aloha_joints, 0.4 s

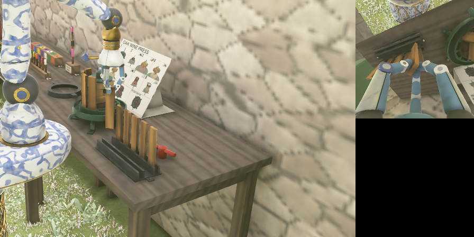R joints 16 -4 11 123 0 62 -45, 370 -28 244, -1 -2 -100, 77 64 -2, 6, tips 0 -14 146, 5 8 143, -5 7 143. Torso joints 538. Base. Camera -350 -1331 764, 58 72 -39, 80 -60 8
[0.276, -0.077, 0.190, 2.139, -0.004, 1.087, -0.782, 0.04, 0.000, -0.014, 0.146, 0.005, 0.008, 0.143, -0.005, 0.007, 0.143, 0.538, 0.000, 0.000, 0.000]

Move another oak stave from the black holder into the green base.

[0.110, 0.028, 0.343, 2.000, -0.021, 1.128, -0.796, 0.19, 0.000, 0.016, 0.125, -0.021, -0.013, 0.117, 0.022, -0.013, 0.117, 0.538, 0.000, 0.000, 0.000]
